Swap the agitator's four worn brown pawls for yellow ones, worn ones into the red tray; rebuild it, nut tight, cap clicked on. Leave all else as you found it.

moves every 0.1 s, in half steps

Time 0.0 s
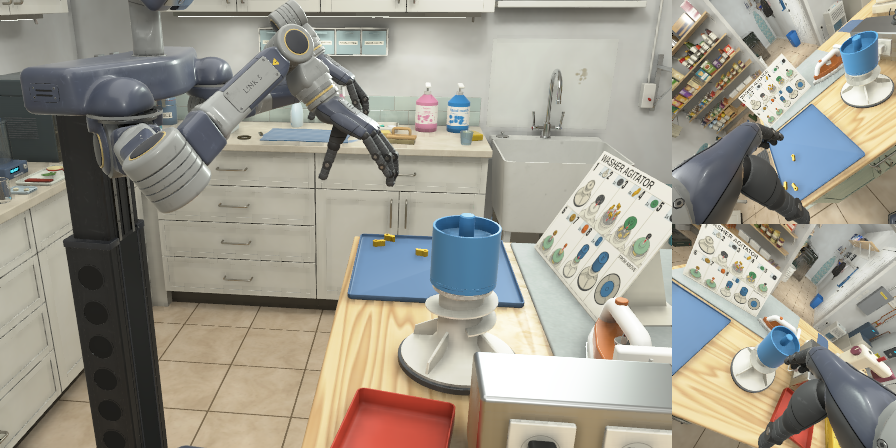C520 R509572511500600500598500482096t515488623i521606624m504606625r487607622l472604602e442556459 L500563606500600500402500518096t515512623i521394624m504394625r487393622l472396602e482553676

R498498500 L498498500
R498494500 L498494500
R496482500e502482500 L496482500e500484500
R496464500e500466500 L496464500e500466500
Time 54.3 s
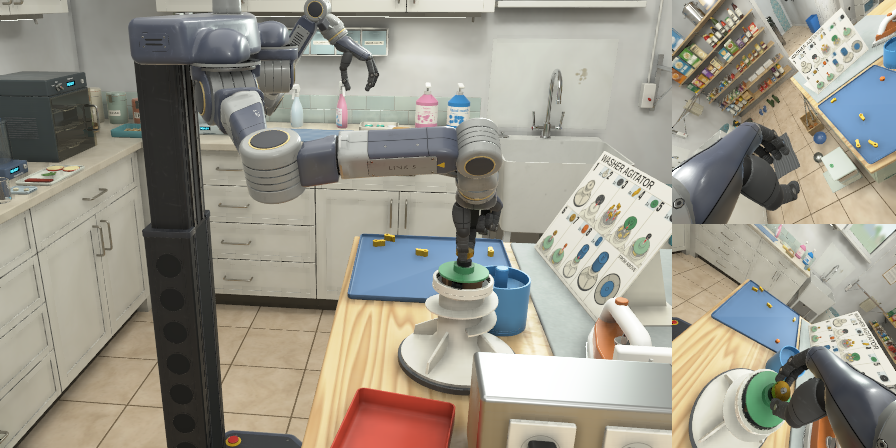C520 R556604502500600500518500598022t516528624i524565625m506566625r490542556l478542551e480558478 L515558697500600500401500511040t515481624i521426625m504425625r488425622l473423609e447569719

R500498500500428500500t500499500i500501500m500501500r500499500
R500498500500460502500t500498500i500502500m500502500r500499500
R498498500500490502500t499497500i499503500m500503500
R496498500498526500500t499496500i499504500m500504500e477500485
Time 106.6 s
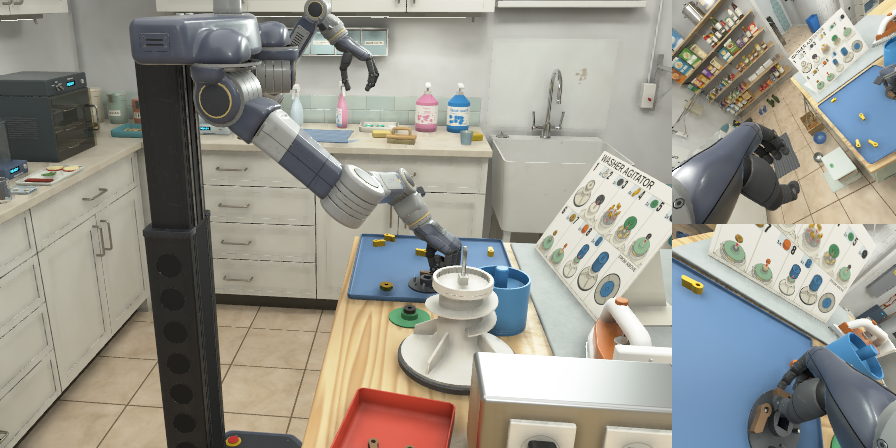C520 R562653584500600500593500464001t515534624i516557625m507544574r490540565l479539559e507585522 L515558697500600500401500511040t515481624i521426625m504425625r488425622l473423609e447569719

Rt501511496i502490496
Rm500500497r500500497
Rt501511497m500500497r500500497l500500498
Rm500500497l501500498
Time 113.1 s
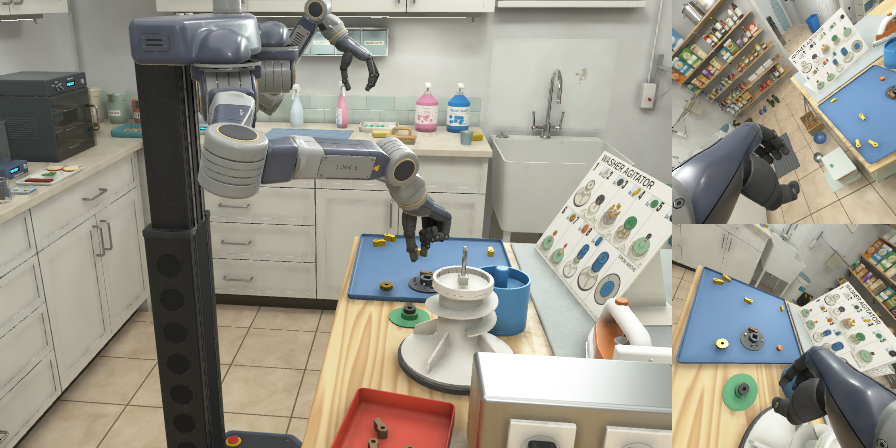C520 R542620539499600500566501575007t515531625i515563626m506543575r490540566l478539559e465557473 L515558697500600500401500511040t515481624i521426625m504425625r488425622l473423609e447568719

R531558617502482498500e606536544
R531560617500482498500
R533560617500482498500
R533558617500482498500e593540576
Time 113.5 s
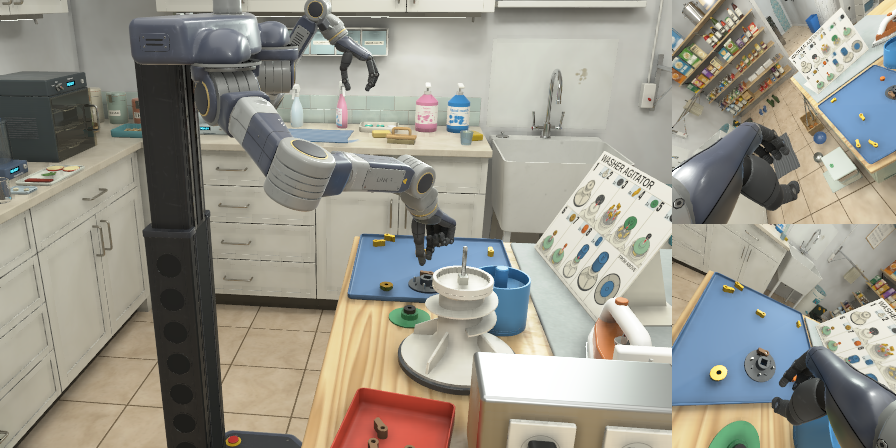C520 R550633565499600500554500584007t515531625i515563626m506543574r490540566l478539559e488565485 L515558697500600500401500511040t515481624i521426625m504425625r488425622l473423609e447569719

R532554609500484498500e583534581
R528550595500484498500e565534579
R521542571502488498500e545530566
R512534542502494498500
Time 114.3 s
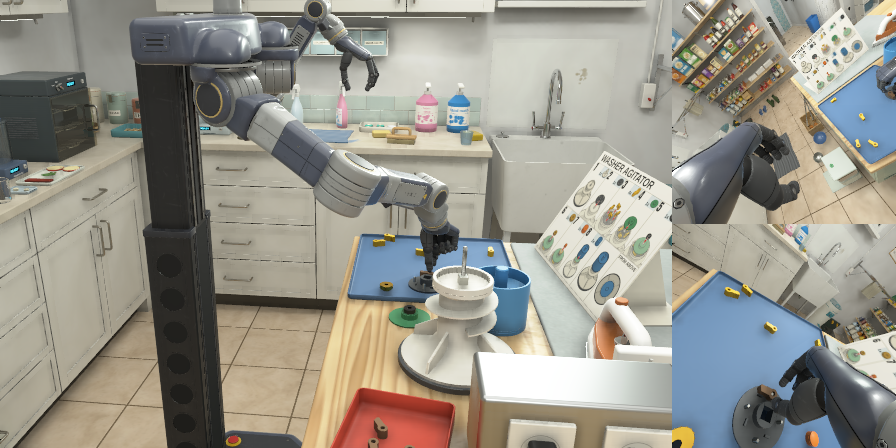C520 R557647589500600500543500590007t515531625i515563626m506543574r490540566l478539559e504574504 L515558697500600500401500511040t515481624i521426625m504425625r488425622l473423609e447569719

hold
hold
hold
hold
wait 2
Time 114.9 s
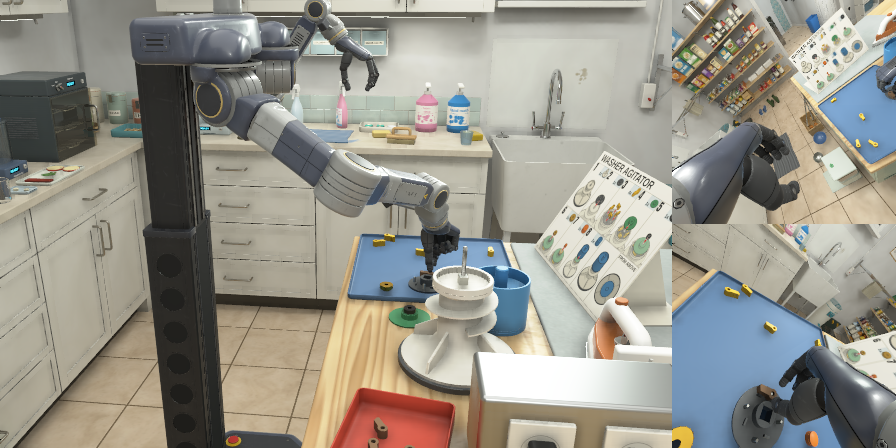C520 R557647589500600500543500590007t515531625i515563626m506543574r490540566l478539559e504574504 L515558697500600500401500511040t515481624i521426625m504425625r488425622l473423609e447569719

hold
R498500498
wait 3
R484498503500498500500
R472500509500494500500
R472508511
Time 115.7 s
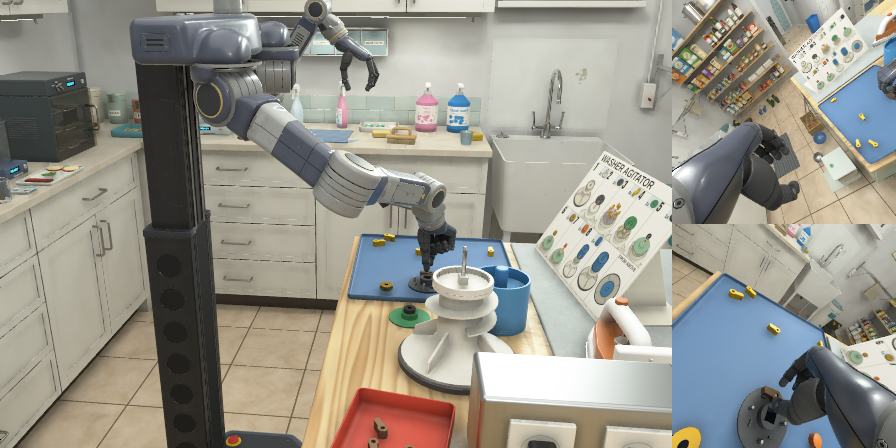C520 R554647590500600500541500591007t515531625i515563626m506543574r490540566l478539559e504574504 L515558697500600500401500511040t515481624i521426625m504425625r488425622l473423609e447569719

R480518507500496498500t500506500i500495500
R488524502
R496524498t501506500i501494500
R498514498t501506500i501494500
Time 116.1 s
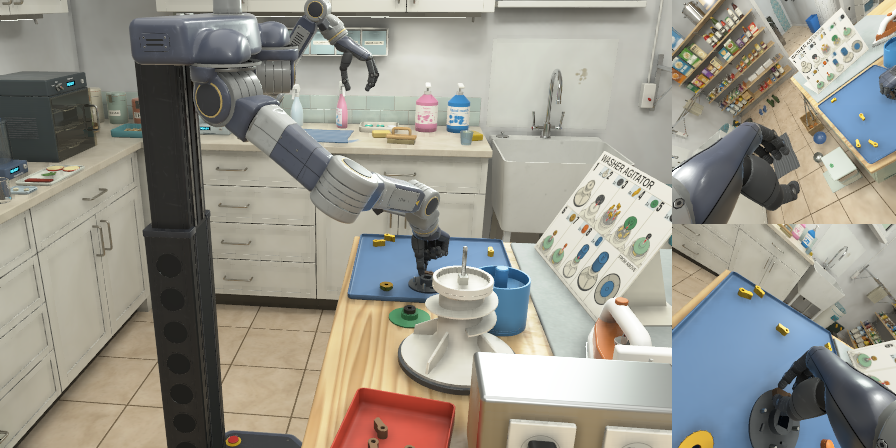C520 R552652591500600500540500592001t515536625i516559626m506543574r490540566l478539559e503577505 L515558697500600500401500511040t515481624i521426625m504425625r488425622l473423609e447569719

Rt501504499i501496499
Rt501508497i501492497m500500498r500500498l501500499
Rt501512495i502488495m500500497r500500497l501500497
Rm500500497
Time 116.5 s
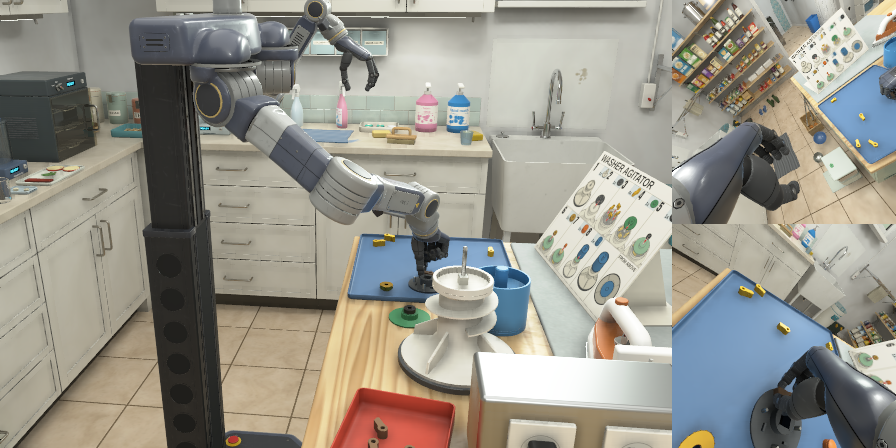C520 R552653591500600500540500592000t515536625i516558626m506543573r490540564l479539558e503577505 L515558697500600500401500511040t515481624i521426625m504425625r488425622l473423609e447569719

Rt501513496i502488496m500500497r500500497
Rm500500497r500500497l500500498
Rm500500497l500500498
R498498500m500500497r500500497l500501498
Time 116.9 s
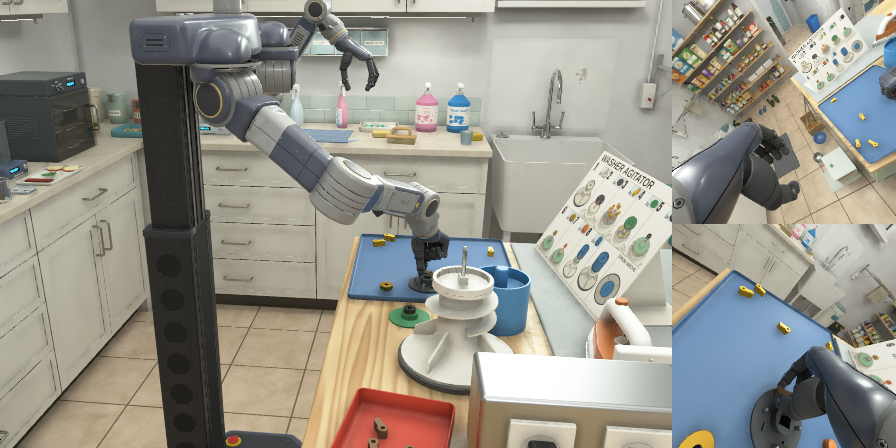C520 R552653591500600500540500592000t515537625i516557626m506544569r490540561l479539555e503577505 L515558697500600500401500511040t515481624i521426625m504425625r488425622l473423609e447569719

R498490500
R498482500m500500497r500501497l500501498e506486496
R498472498e506482494
R498466494e502482490
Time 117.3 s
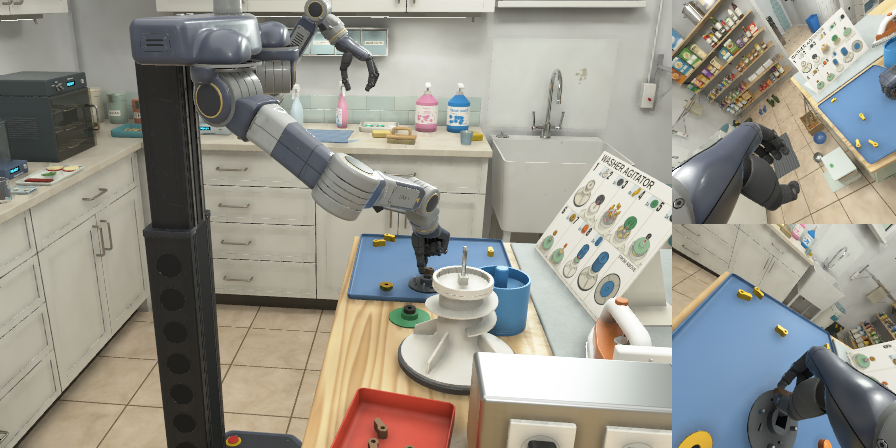C520 R552649591500600500540500592000t515537625i516558626m506544566r490541558l479541553e504575504 L515558697500600500401500511040t515481624i521426625m504425625r488425622l473423609e447569719

R495458472500506500500m500500497r500501498l500501498e491476472
R490452446500510502500e474472451
R485446417500516500500e453468432
R482442395502520500500m500501499r499502499e433464421
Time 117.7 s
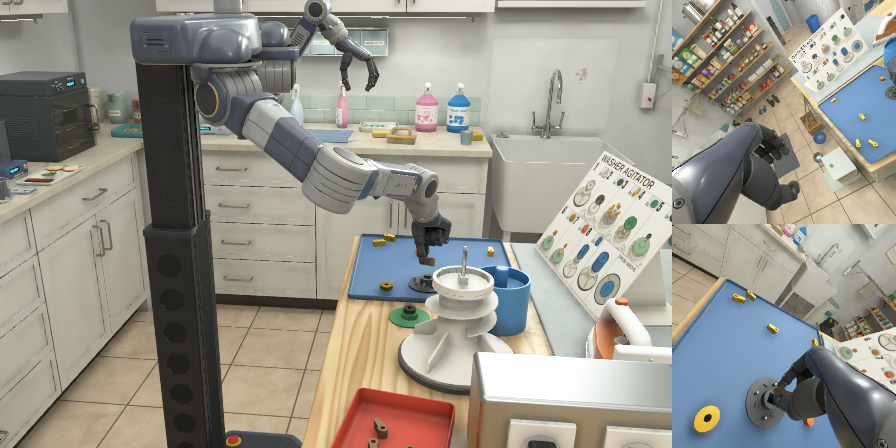C520 R550639581501600500546500589000t515537625i516558626m507544563r490541556l478542551e498569494 L515559697500600500401500511040t515481624i521426625m504425625r488425622l473423609e447569719

R479442385502522502500e421462423
R479442385500522502500e417462433
R479442385498522500500e414464444
R479442385500522500500e410462452
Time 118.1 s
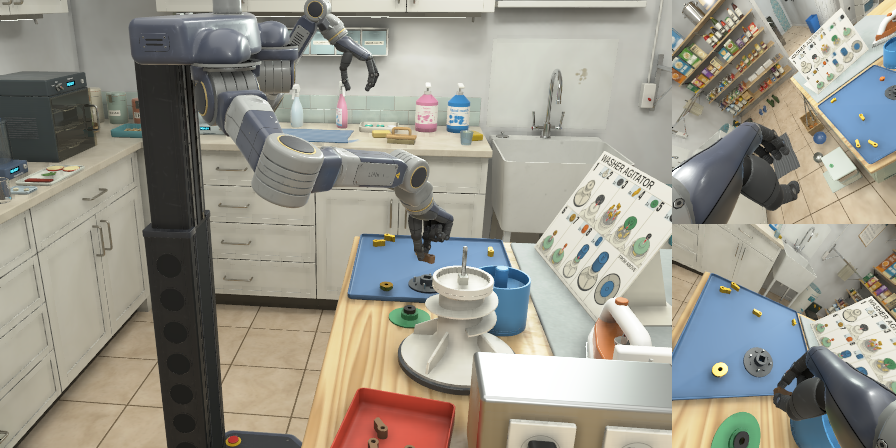C520 R546626555501600500561500579000t515537625i516558626m507545563r490543556l478542551e479561478 L515558697500600500401500511040t515481624i521426625m504425625r488425622l473423609e447569719

R481440385500522502500e408462460
R481440385500520502500e413466472
R481442385500520502500e415470479
R481442385500522500500e419472487
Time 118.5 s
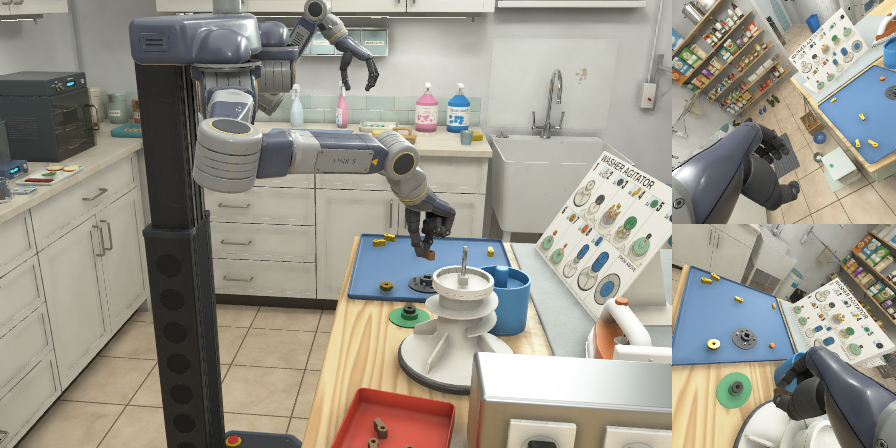C520 R542613530500600500573500568000t515537625i516558626m507545563r490543556l478542551e458553471 L515558697500600500401500511040t515481624i521426625m504425625r488425622l473423609e447569719

R481446383500522500500e424476493
R479456383500522502500e434484499
R479482379498524502500e440498502
R479510377498524500500e448512506
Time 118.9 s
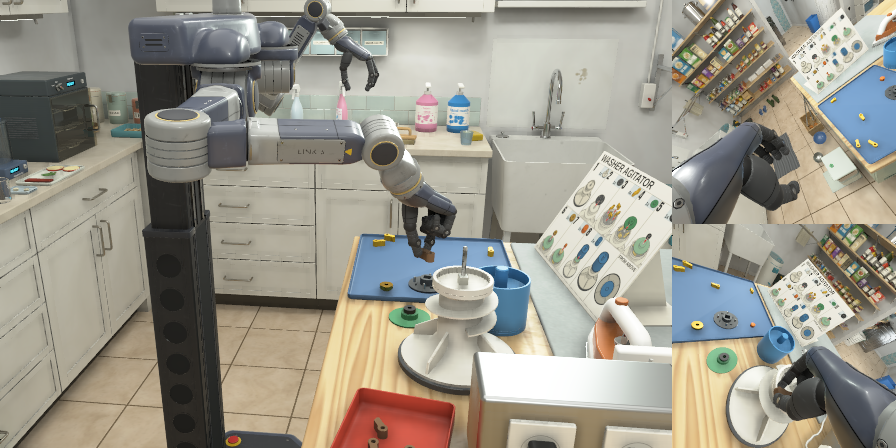C520 R538604503500600500584500554000t515537625i516558626m507545563r490543556l478542551e442550471 L515558697500600500401500511040t515481624i521426625m504425625r488425622l473423609e447569719

R481534379500522500500e462522508
R481550383500522500500e470532509
R479554385500522500500e480534509
R479554385498522500500e486532509
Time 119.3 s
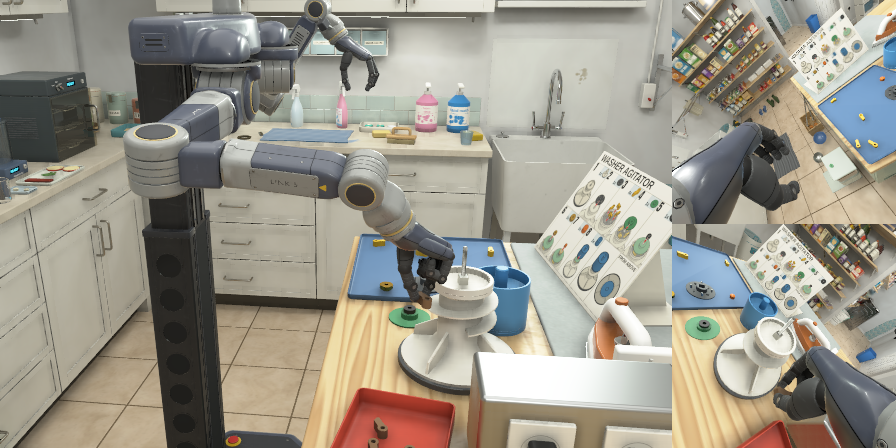C520 R534614477500600501592500539000t515537624i516558626m507545563r490543556l478542551e435557472 L515558697500600500401500511040t515481624i521426625m504425625r488425622l473423609e447569719

R479552387498522500500t503512496e498528506
R482550395498522500500e504528506
R487544416498518500500e512524504
R490540440498512500500e512520504
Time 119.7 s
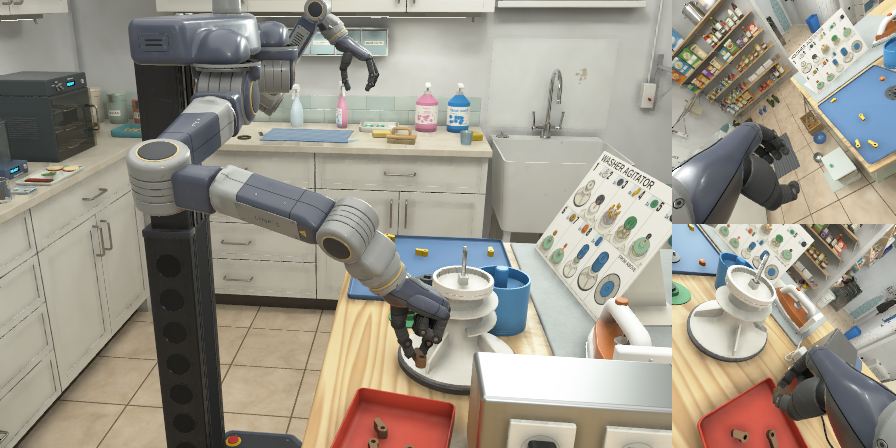C520 R530626454500600501597500524000t515537625i516558626m507545563r490543556l478542551e436563474 L515558696500600500401500511040t515481624i521426625m504425625r488425622l473423609e447569719

R493542466498508500500e508522506
R495552486e510528508
R498572496500502500500e514538511
R498590500e521548515
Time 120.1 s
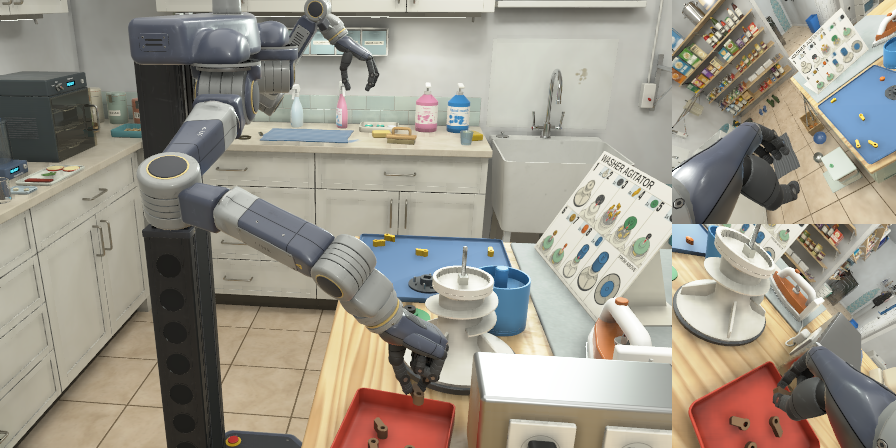C520 R530638449500600501598500520000t516537625i516558626m507545563r490543556l478542551e439570475 L515558697500600500401500511040t515481624i521426625m504425625r488425622l473423609e447569719

R498582502e519542515
R498560502t501509497i501491497e515530513
R498538502t500503499i500497499
R498522500t500499500i500501500
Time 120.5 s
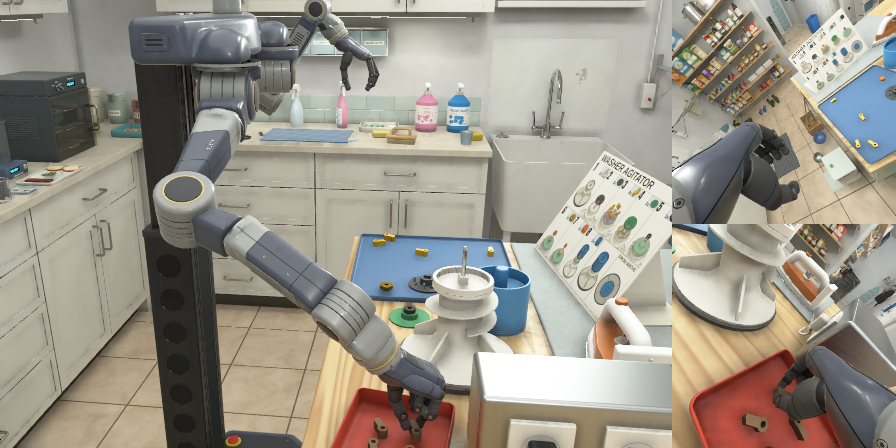C520 R530653449500600501598500520000t515536625i516558626m507545563r490543556l478542551e443577478 L515558696500600500401500511040t515481624i521426625m504425625r488425622l473423609e447569719

R498508500t500498500i500502500
Rt500497500i500503500
Rt500496500i499504500
Rt500495500i499505500m500499505r500498504l500498504
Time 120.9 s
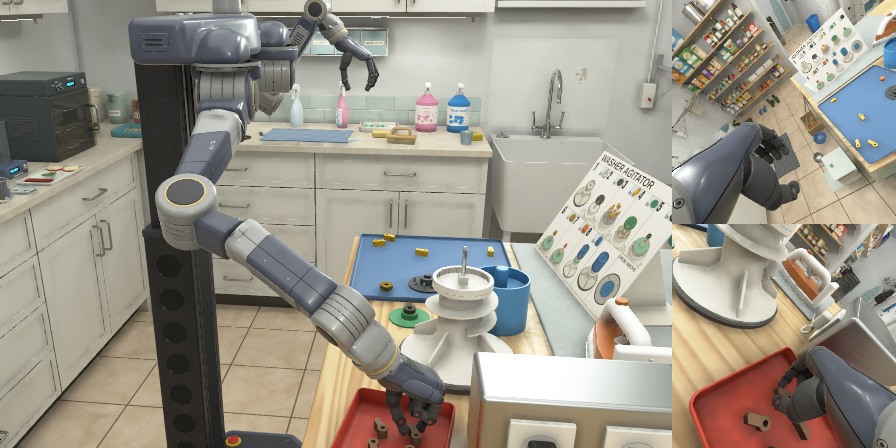C520 R530654449500600501598500520004t515533625i516561626m507545563r490543556l478542551e443578479 L515558697500600500401500511040t515481624i521426625m504425625r488425622l473423609e447569719

Ri499503500m500499504r500499504l500499503
Rm500499508r500498507l501498506
R498498502r500500504l501500503
Rr500500504l500500503
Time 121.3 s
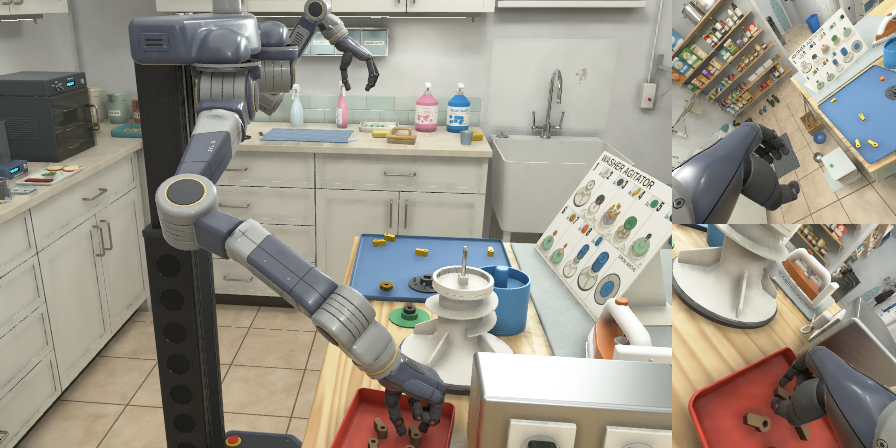C520 R530654449500600500598500520009t515530625i515564626m507543570r490541562l478540556e443578479 L515558696500600500401500511040t515481624i521426625m504425625r488425622l473423609e447569719

R498498502m500500502r500500502l500500502
Rm500500502r500500502
Rr500500502
Rm499500502l501500501
R498488502r500499501
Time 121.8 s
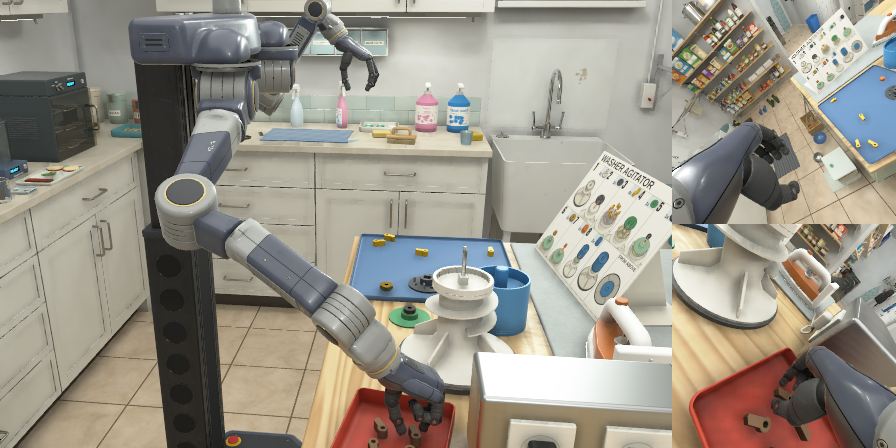C520 R530654449500600501598500520009t515530625i515564626m506543573r490541565l479540559e443578479 L515558696500600500401500511040t515481624i521426625m504425625r488425622l473423609e447569719

R498468502r500499501
R498438500
R498406500e475450481
R498398506e475442481
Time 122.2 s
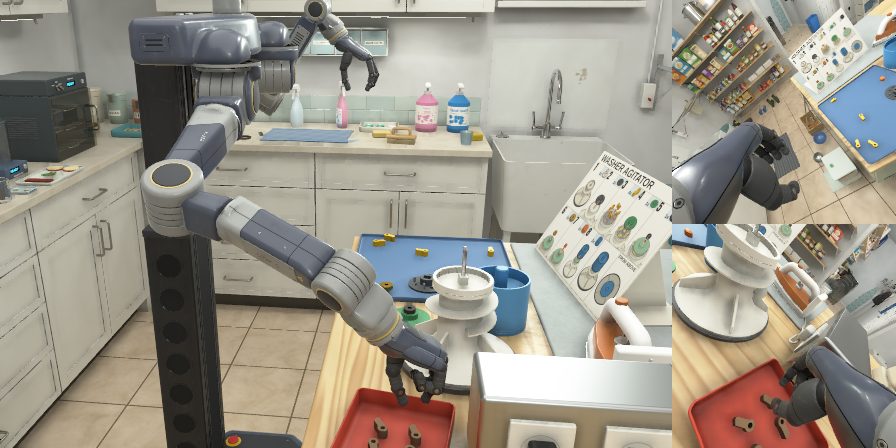C520 R530638449500600500598500520009t515530625i515564626m506543574r490540566l479540559e439571476 L515558696500600500401500511040t515481624i521426625m504425625r488425622l473423609e447569719

R499414514500496500500e481452487
R503434532500492500500e484466493
R506448558500488500500e486474495
R510450586500482500500e488472494
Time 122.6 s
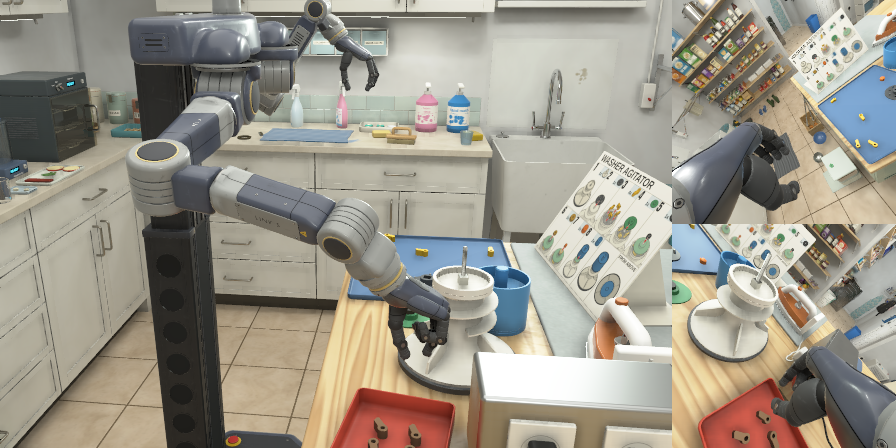C520 R531624459500600500596500527009t515530625i515564626m506543574r490540566l479540559e435563474 L515558696500600500401500510040t515481624i521426625m504425625r488425622l473423609e447569719

R510446606502476500500e492470494
R511444620502474500500e500470494
R513442624500474500500e512468492
R513442624500474500500e520470491
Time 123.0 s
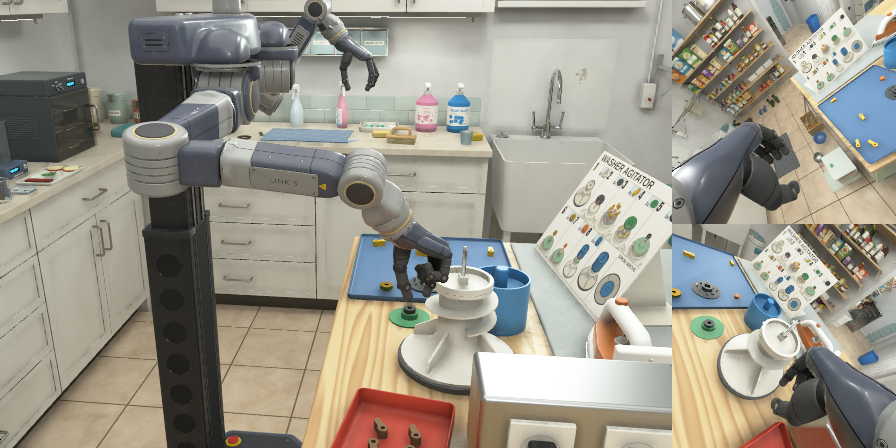C520 R534612485500600499589501546009t515530625i515564626m506543574r490540566l479540559e435555472 L515558697500600500401500510040t515481624i521426625m504425625r488425622l473423609e447569719

R513444622502472500500e530472491
R513462624502472500500e544480492
R513490628502472500500e554494494
R513520626502472500500e566506497
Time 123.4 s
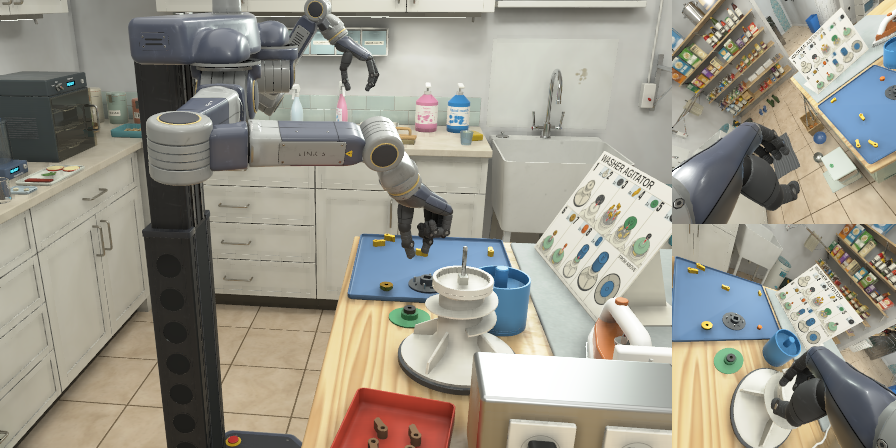C520 R538606513500600500577500564009t515530625i515564626m506543574r490540566l479540559e444551470 L515558697500600500401500511040t515481624i521426625m504425625r488425622l473423609e447569719

R513550620502474500500e570520501
R513566614500474498500e576534509
R511572612500474498500e579540515
R511572612502474498500e583542523
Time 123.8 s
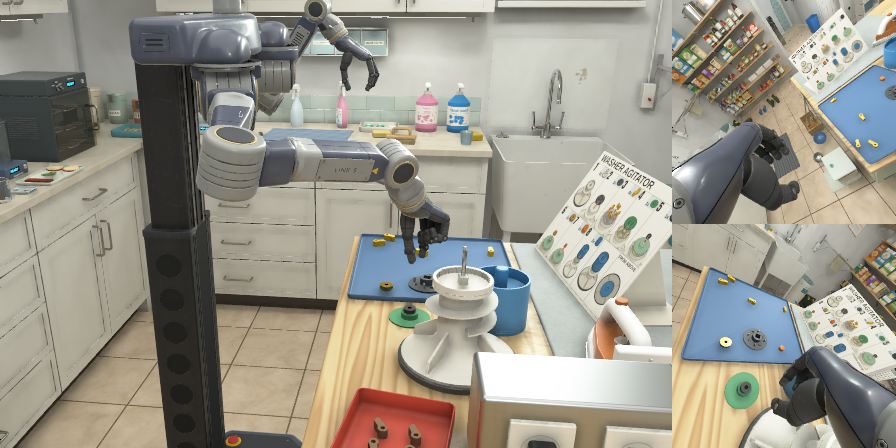C520 R541621538500600500563500578009t515530625i515564626m506543574r490540566l479540559e461557472 L515558697500600500401500511040t515481624i521426625m504425625r488425622l473423609e447569719

R511570612502474500500e589544532
R510566606500476500500e584544539
R510560594500478498500e574540543
R507546574500482498500e556532538
